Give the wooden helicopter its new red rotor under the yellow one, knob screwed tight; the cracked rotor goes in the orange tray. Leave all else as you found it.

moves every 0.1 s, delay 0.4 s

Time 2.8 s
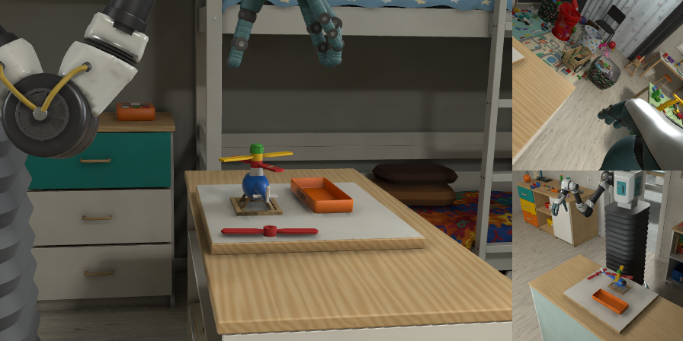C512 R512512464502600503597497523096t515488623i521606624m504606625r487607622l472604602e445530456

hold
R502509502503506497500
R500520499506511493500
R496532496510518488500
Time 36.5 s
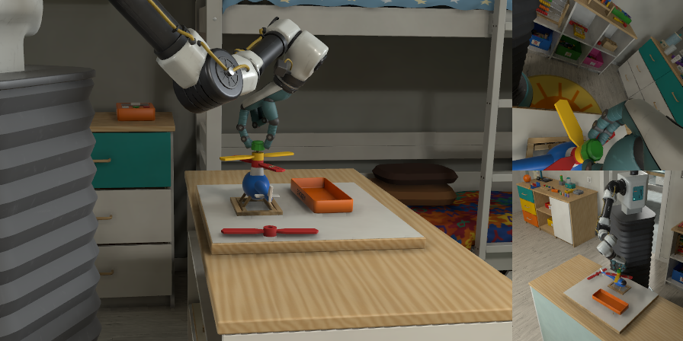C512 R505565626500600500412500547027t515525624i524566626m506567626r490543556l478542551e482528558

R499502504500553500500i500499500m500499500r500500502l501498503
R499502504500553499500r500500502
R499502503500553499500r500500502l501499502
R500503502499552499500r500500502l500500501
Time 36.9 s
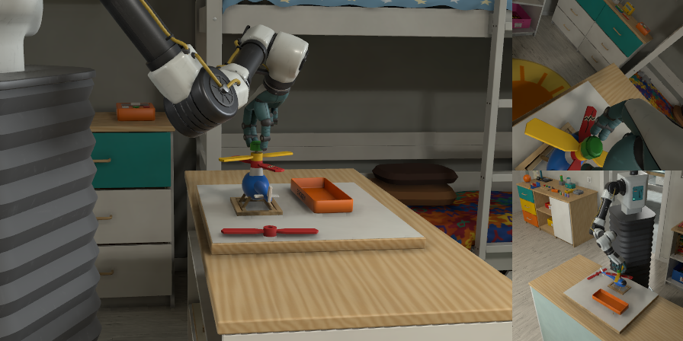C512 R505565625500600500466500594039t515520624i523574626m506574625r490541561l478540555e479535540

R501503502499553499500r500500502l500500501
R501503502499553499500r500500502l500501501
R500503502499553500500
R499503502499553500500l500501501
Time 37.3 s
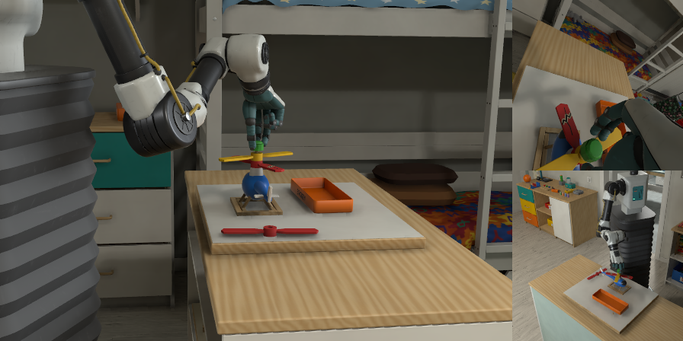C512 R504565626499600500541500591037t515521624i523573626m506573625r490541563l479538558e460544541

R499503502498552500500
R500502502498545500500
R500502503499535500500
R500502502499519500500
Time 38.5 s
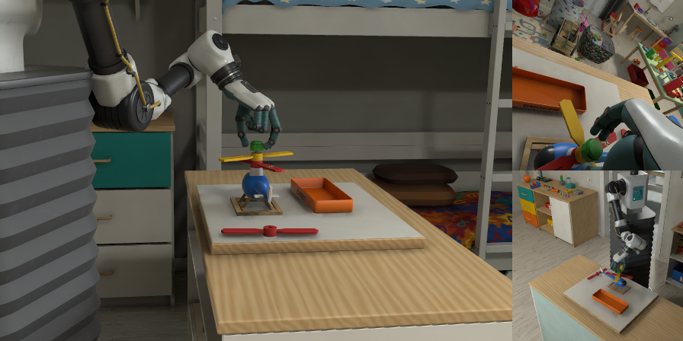C512 R504565626500600500595500468037t515521624i523573626m506573625r490540566l478539559e441540571

Rt500504500i500496500m500495500
Rt500502500m500499500
Rt501512497i499493498m500496498r500500498l500500498
Rt502520494i498489497m499492497r500500497l501500497
Rt501516495i498491497m500493497
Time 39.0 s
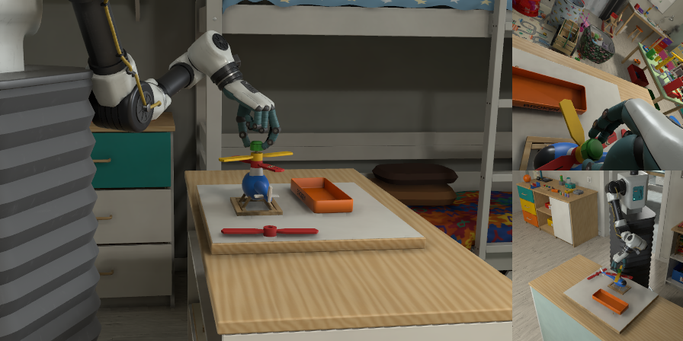C512 R504565626500600500595500468027t515526624i524567626m506568625r490540566l478539559e441540571

R500501501500493500500i499490497m500492498r500500497l501501497
R500501501500481500500t501514496m500493498r500500497
R500501501500467500500m500494498l500500498
R500501501500456500500t501513497i498492498r500500497l500500498
R500501501500450500500l500500498
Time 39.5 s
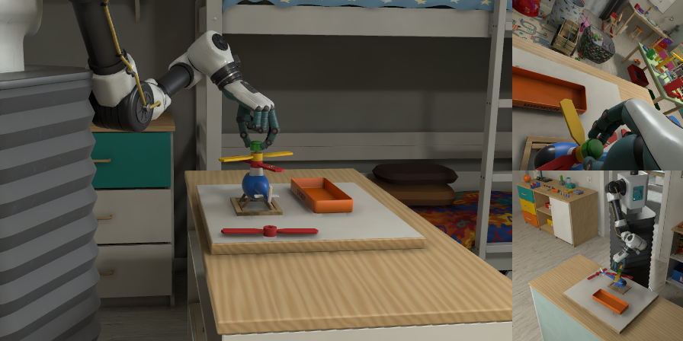C512 R504565626500600500595500468022t515529624i524565626m506566624r490540563l479539557e441540571

R500501501500448500500t501514496r500501497l500501498
R500501502500448500500i499491497l500501498
R500502502500447500500t500513497i499492498m500495499
R500502502500447500500t499512497m500496499r499501499l500501499
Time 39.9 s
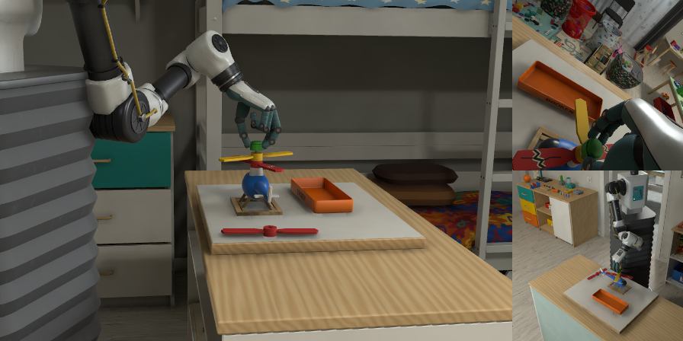C512 R504565626500600500599500511022t516528624i524565625m506566625r490540560l479540554e441544561

R500501502500449500500
R500502502500450501500t499510497i499493498r500501499
R501502502500449501500t499509498m500497499r500501499
R502502502500448501500t499508498i499494498
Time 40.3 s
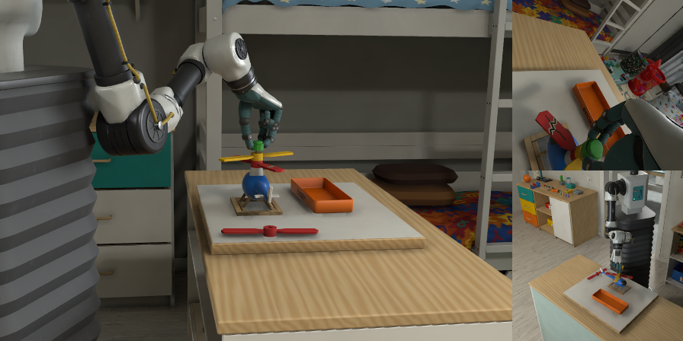C512 R504565625500600499563500578022t516528624i524565625m506566625r490541557l478541552e453546546

R502502502500448501500
R502502502499448501500t500509498
R503501502499448501500t500510498
R503501502500452501500t501511497m500496498
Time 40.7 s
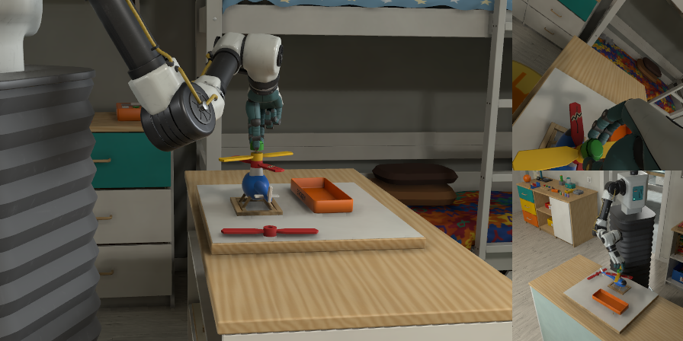C512 R504565625501600500502500600023t515528624i524565626m506566625r490542556l478542551e473539538

R502502503500459500500i499493498
R501502503500472500500
R501501503500486500500t500512497i498492498m500495499
Rt500514496i498491498m500494498
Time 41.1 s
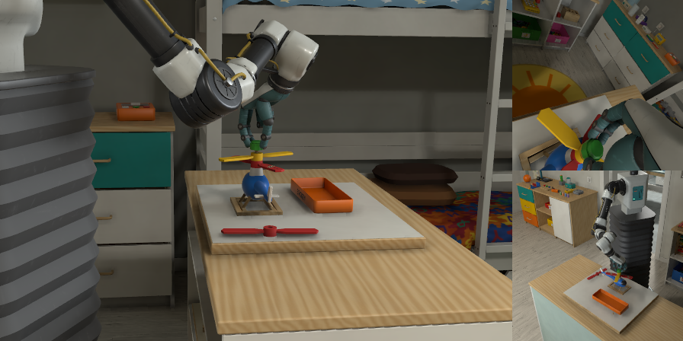C512 R504565625501600500425501566023t515528624i524565625m506566625r490543556l478542551e482531551

hold
hold
R501502503500502500500t500508498i499495499m500497499
R501502503500504500500t500501500i500499500m500499500
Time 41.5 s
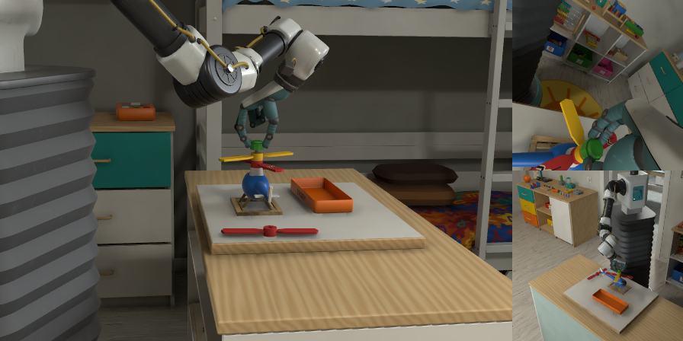C512 R504565625500600500404500528023t516528624i524565625m506566625r490543556l478542551e481526564

R501502502500514500500t500498500i500502500m500502500
R501502502500526500500t500496500i500504500m500504500
R500502502500539500500t500494500i500508500m500506500r500499502l500499501
R500502502500548500500i500507499m500506500r500499504l501498503
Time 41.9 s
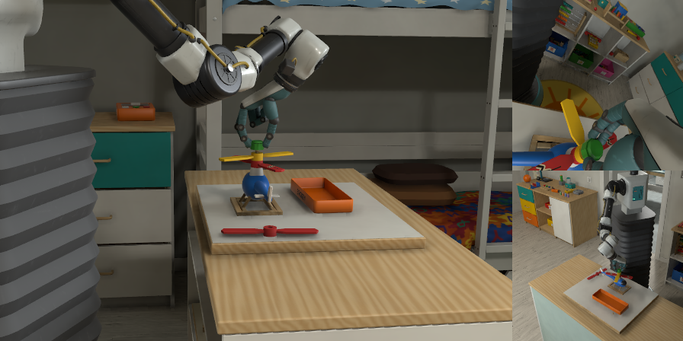C512 R504565625500600500404500528022t515528624i524565626m507566625r490543556l478542551e481526564

R499502502500551500500m500503500l501498505
R499502503500551500500i500501500r500499506l500500504
R499502504501551500500i500499500m500499500l500499503
R499503504501552500500r500499505l500500502
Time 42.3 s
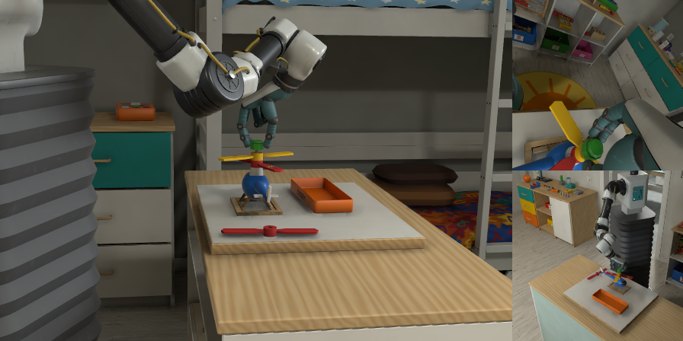C512 R505564625500600500420500560032t515524624i524570626m507571625r490542556l478542551e482530553

R499503503500553499500r500500502l500500502
R500502502499552499500r500500502
R500502502499553499500l501500502
R501502503499553499500
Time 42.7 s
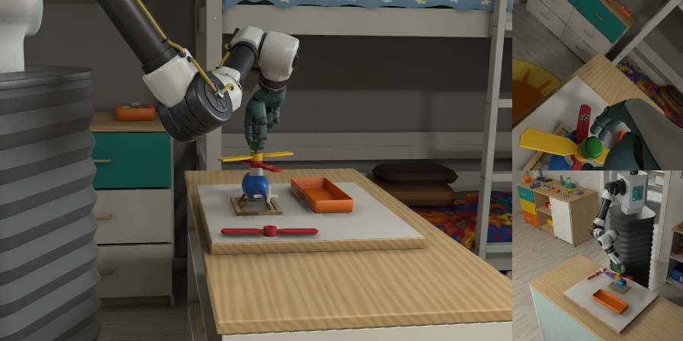C512 R504564625500600500483500598038t515521624i524574625m507573625r490541563l478540556e476537538

R500503502499553499500
R500504502499552500500
R500504502499552500500l500499500
R500503502498553500500
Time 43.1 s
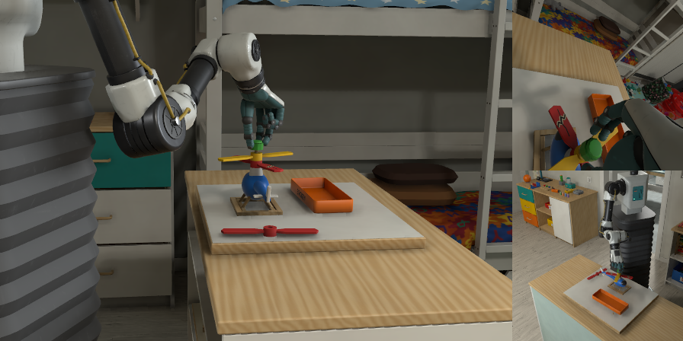C512 R504564625499600501556500583037t515521624i524573625m507573625r490540566l478540559e456546544

R499502503498552500500
R499502503498551500500
R500502502499544500500
R500502502499534500500
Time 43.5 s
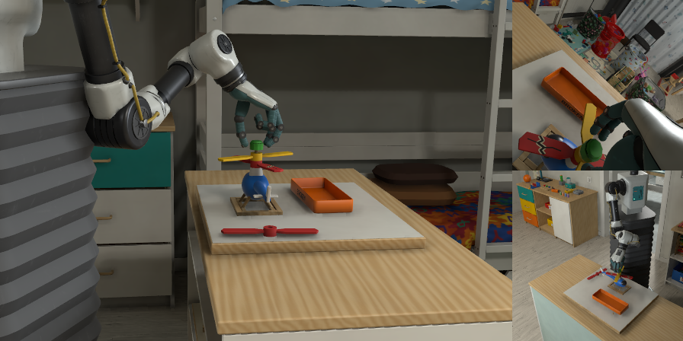C512 R504564626499600501598500521037t515521624i524573625m507573625r490540566l479539559e441545559

R500502502499520500500
hold
R500501502
hold
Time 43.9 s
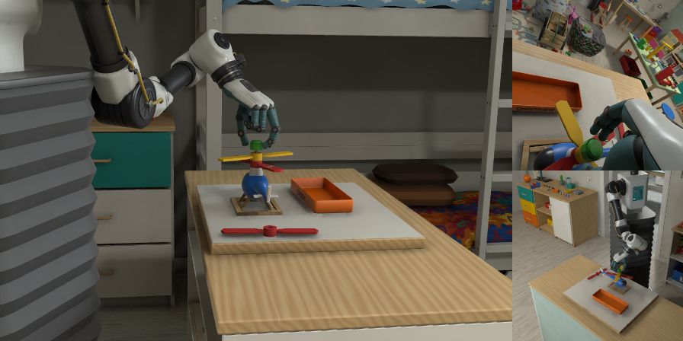C512 R504564626500600500588500452037t515521624i524573625m507573625r490540566l479539559e443537574

hold
hold
Rt500505500i500496500m500496500
R499502503
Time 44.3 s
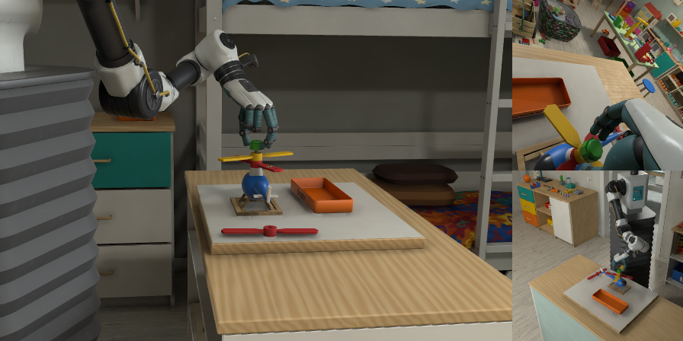C512 R504564626500600500578500437037t515521624i524573625m507573625r490540566l479539559e445535578

Ri500496500m500496500
Rt500504500i500496500m500496500
Rt500504500i500496500m500496500
Ri499499500m500499500
Rt501513496i499495498m499494497r500500498l500501498
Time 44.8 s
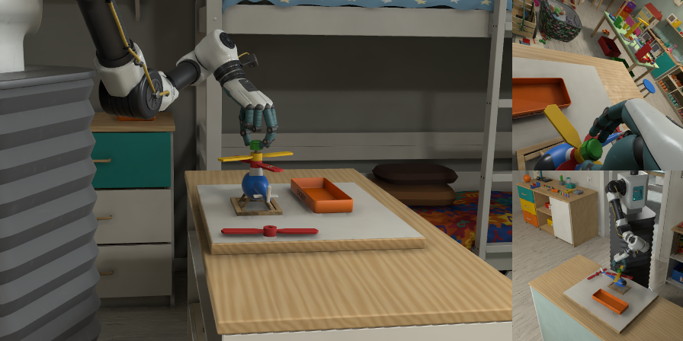C512 R504564626500600500578500437031t515524624i524570625m507570625r490540566l479539559e444535578

Rt502523492i498490497m499489496r500500497l501500497
R500502502500494500500t502519494i499492498m500491497r500500497l501501497
R500502502500482500500t501516495i499491498m500491497r500500497l501501497
R499502501500469500500r500500497
R499502501500458500500t500515496i499492498r500500497l500500498
R500502502500453500500r500500497l500500498
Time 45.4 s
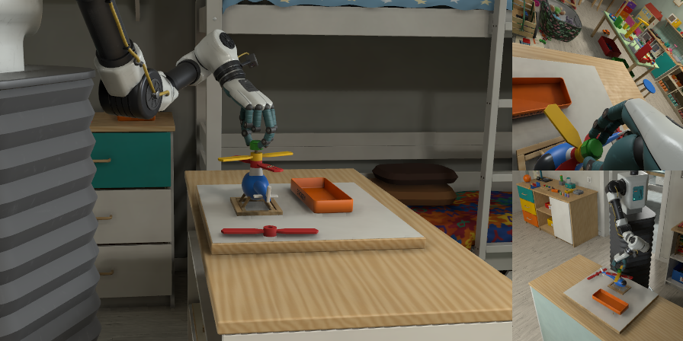C512 R504564626500600500578500437022t515529624i524566625m506567625r490540564l479539558e444534578

R500502502500451500500t501517495i499491498l500500498
R500502501500450500500t501518494m500491497r500501497l500501498
R499502501500449500500t501512497i499495499m500494498l500501498
R500502502500449500500t501513496
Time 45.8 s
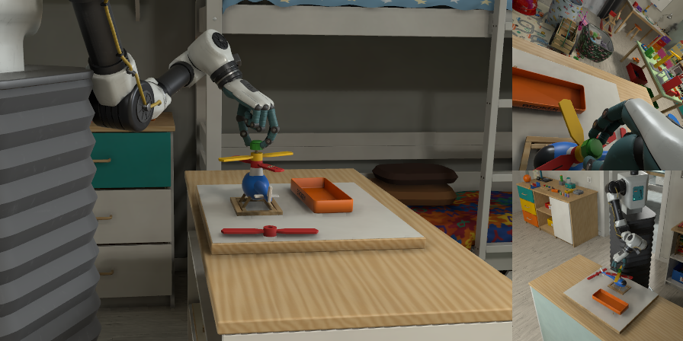C512 R504564626500600500597500475022t516529624i524566625m506567625r490540561l479540555e441540569

R500502502500450500500t500514496i499494498m500493498r499501499l500501499
R500502502500450500500t500515496
R500502502500450500500r500501499
R500502502499450501500r500502499
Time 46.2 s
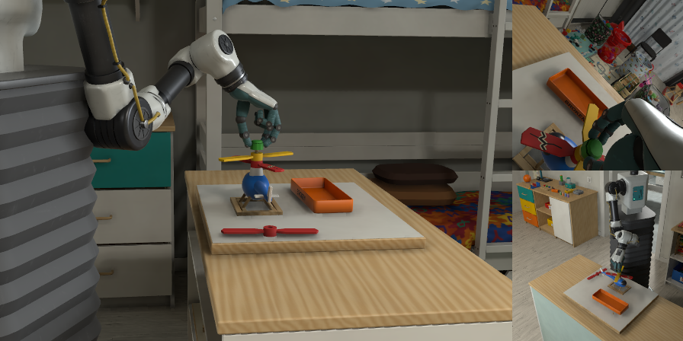C512 R504564626500600500589500546022t515529624i524566625m506566625r490541557l479541552e444546554

R501502502499450501500
R502503502500450501500
R502503502500451501500
R502502503500450500500
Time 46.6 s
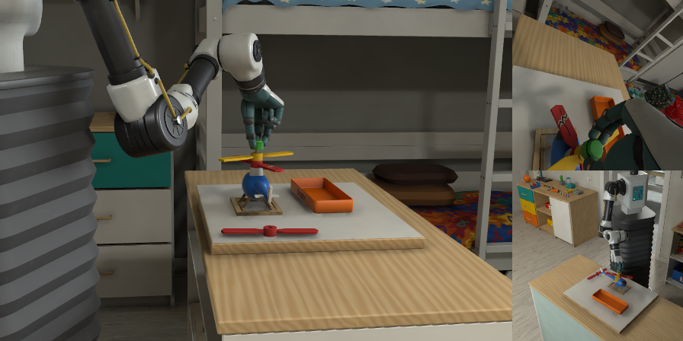C512 R504564625501600500534500594022t515528624i524565625m506566625r490542556l478542551e462544540

R502502503500450500500
R502502503500455500500t502514496
R502502503500463501500
R501501503500475500500
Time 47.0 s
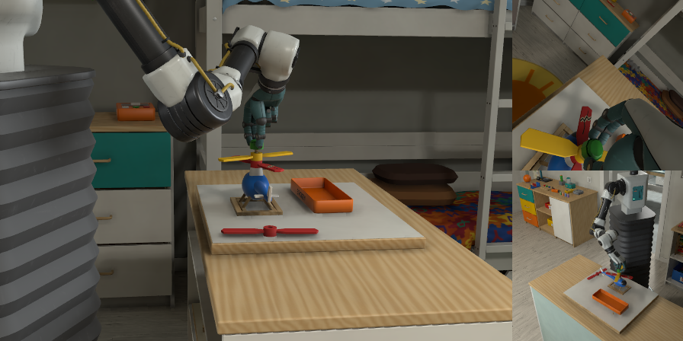C512 R504564625500600500461500592022t514529624i524565625m506566625r490543556l478542551e479535540

R501500502500489500500
R501499502t501511497i499496499m500495498
R501497502499500500500t501510497i499497499
R501497503t501509498
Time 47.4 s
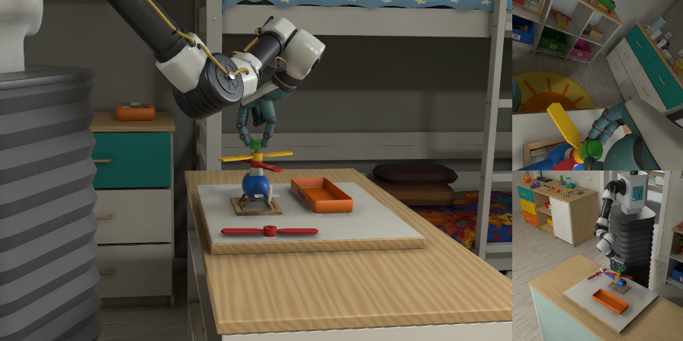C512 R504564626500600501416500554022t514528624i524565625m506566625r490543556l478542551e482528557

Ri499496499
Rt501511497i499495499m500494498
Rt501512497
Rt501513497i499494499m500493498
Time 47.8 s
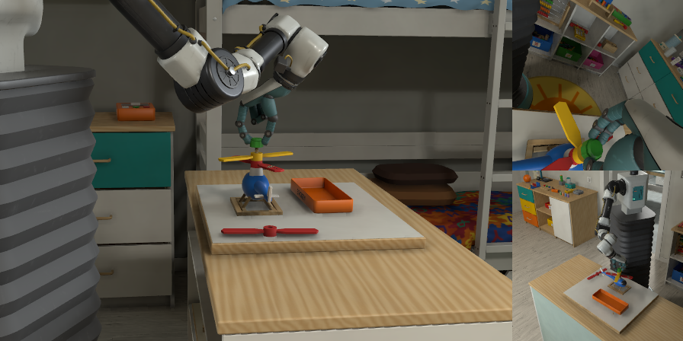C512 R504563625500600501408500540023t515528624i524566625m506567625r490543556l478542551e482527560

R501497503
R500487504500501500500
R494487515500508500500t500511497m500494498
R484500533500519500500t500510497i499495499
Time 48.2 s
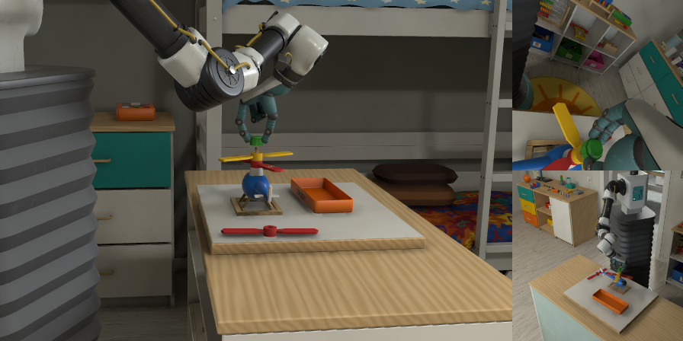C512 R504562626500600500408500540023t515529624i524566625m506566625r490543556l478542551e482527560

R476513548500528500500t500509498i499496499m500495499
R474519553500531500500
R475522552500531499500t501510498i499495499m500494498
R476526551500531499500t501511497
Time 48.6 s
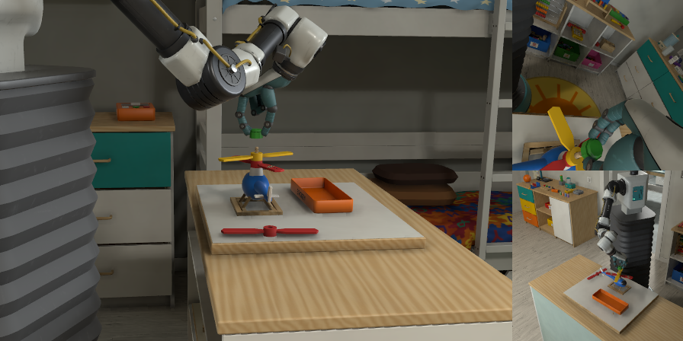C512 R503558627500600500410500544022t515529624i524566625m506566625r490543556l478542551e482526561

R478533546501528499500
R482542539501523499500t501509498i500496499m500495498
R488550528500516499500
R495554515500508499500t501508498
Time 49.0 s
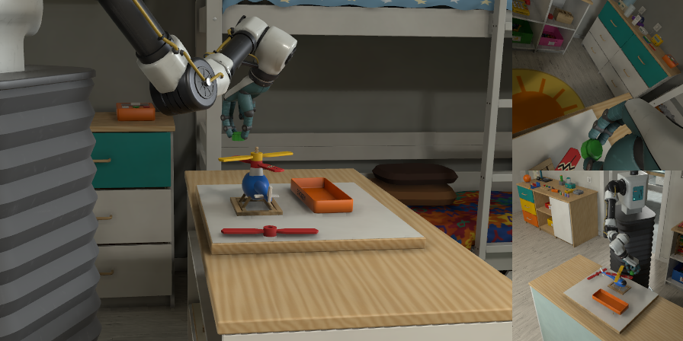C512 R493563645499600500432500573023t514528624i524566625m506566626r490543556l478542551e468531570

R499550506m500496498
R501538502501501500500i499497499
R501526503m500496499
R501520503t501510498i499496499m500495499
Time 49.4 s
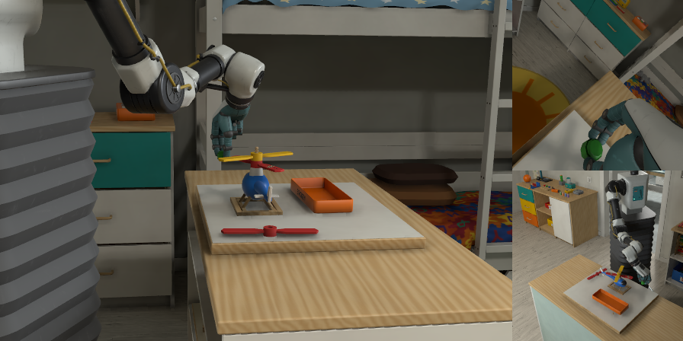C512 R484580663500600499465501594023t515528624i524566625m506566625r490543556l478542551e454532578

R501514503t501511497i499495499m500494498
R501508503
hold
hold
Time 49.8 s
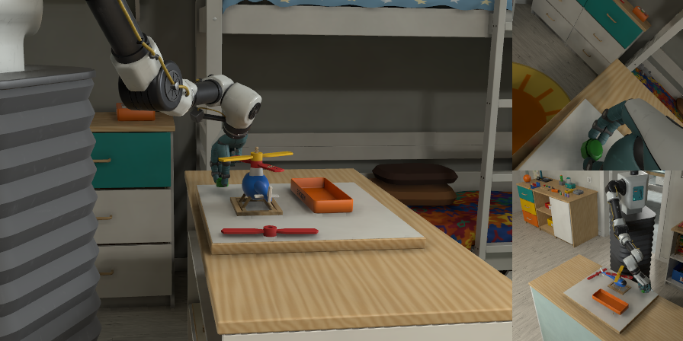C512 R483595664500600500467500594023t515528624i524566625m506566625r490543556l478542551e454531579

Rt500505499i500498499m500497499
Rt500500501i500499500m500499500
Rt500498500i500502500m500502500
Rt500496500i500505500m500505500
Rt500490499i500511500m500511500r500499502l500499501
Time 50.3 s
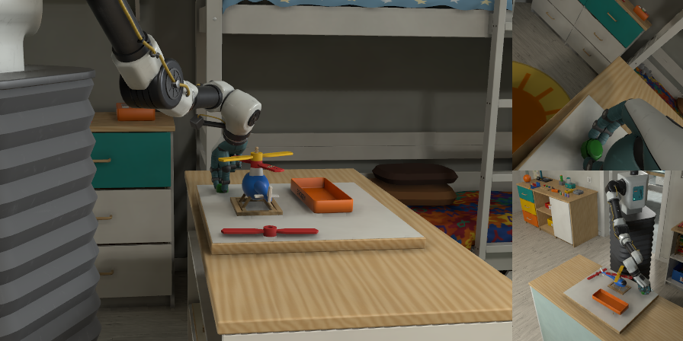C512 R483598664500600500467500594023t515528624i524566625m506566625r490543556l478542551e454531580

Rt500490500r500496504l501497503
Rr500499505l500499504
Rr500499503l500499503
Rt501500500r500500502l500501504
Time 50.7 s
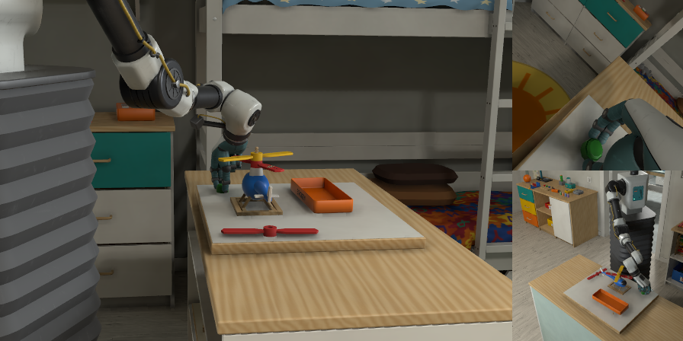C512 R483598664500600500467500594028t515526625i524568625m506568625r490543556l478542551e454531580

Rr500501504l501499504
R501497503r500501504l501499504
R500486503r500500502
R500477502r500499501
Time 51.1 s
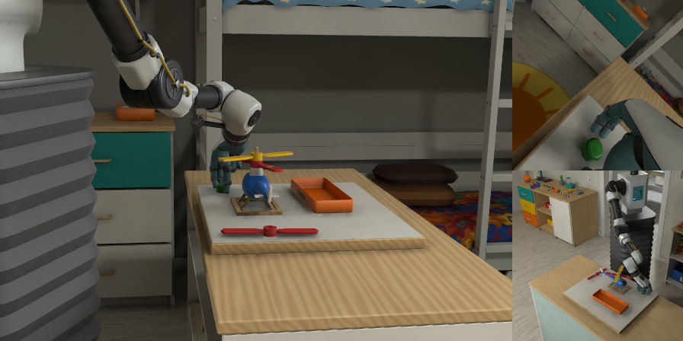C512 R483598664500600500467500594046t514516625i524577625m506578625r490541561l478540555e454531580

R500475502r500499501
R501482503
R501493503r500500501
Rr500500501
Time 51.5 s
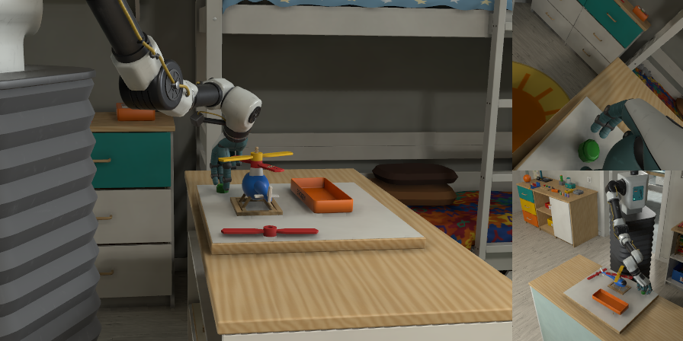C512 R483595664500600500467500594046t515517624i524577625m506578625r490541565l479539559e453531579

hold
hold
Rt500499500i499502500m500499500
Rt500493501i498509502m499490497
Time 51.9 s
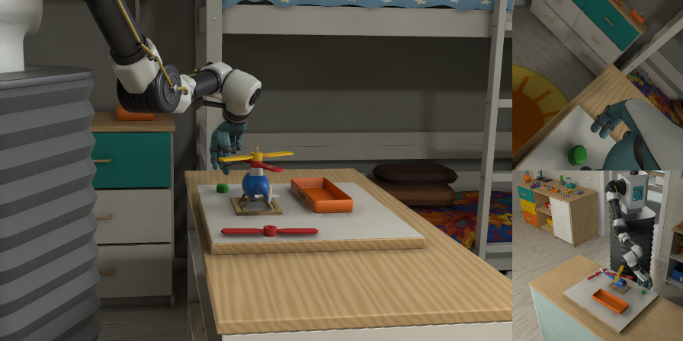C512 R483586664500600500467500594046t515517624i524577625m506578625r490540565l479539560e453532578

Rt500483501i495519501m498474480
Rt500476499i495522499m499469461
Rt500479498i494518497m501479456
Ri496510497m501493473
Rm501499489
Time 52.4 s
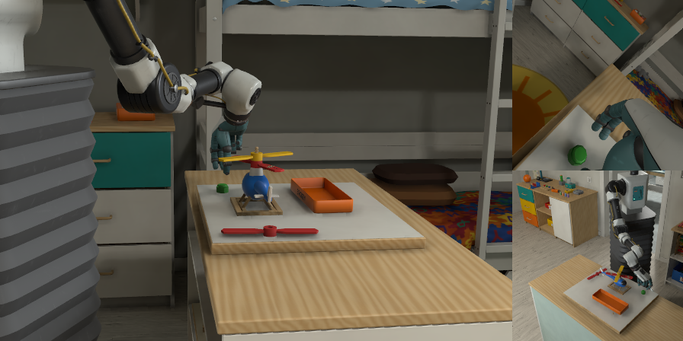C512 R483586664500600500467500594050t515512625i523584627m506571623r490540566l479539560e453532578

Rm501500496
Rt500499500
Rm500500499
R500501503t500508501i499496501
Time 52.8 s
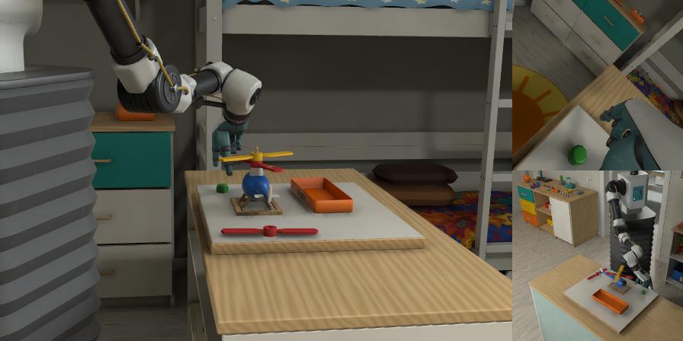C512 R483586664500600500467500594070t515489623i516604624m506544577r490540566l479539560e453532578

R500492502t500512501i499488501
R500480502t500515501i500488501
R502464499500499498500t500512500i500492499
R505452493501497496500t500513500i500492499
R510452480503493493500t500513500i500490500
